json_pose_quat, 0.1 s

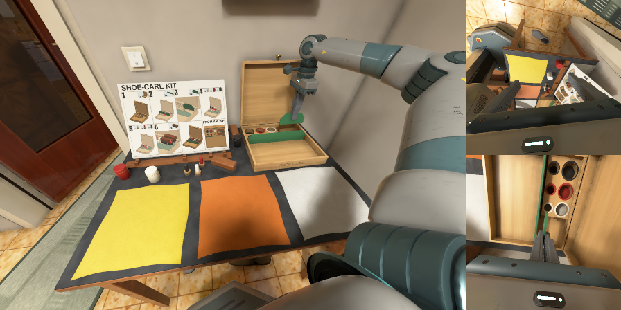R 590 -564 125, 0 1 -100, 95 -30 0, 5. L 566 336 283, 1 -50 -87, 100 1 0, 128. Head -26 41. Camera 129 -37 459, 67 -33 -66, -43 -90 0
{"right": {"position": [0.590, -0.564, 0.125], "rotation": [0.003, -0.806, -0.592, -0.003], "gripper": 0.005}, "left": {"position": [0.566, 0.336, 0.283], "rotation": [0.183, 0.678, 0.688, -0.182], "gripper": 0.128}, "head": [-0.450, 0.721]}

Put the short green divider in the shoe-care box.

{"right": {"position": [0.609, -0.590, 0.102], "rotation": [-0.002, -0.806, -0.592, -0.001], "gripper": 0.000}, "left": {"position": [0.566, 0.336, 0.282], "rotation": [0.184, 0.678, 0.688, -0.183]}}
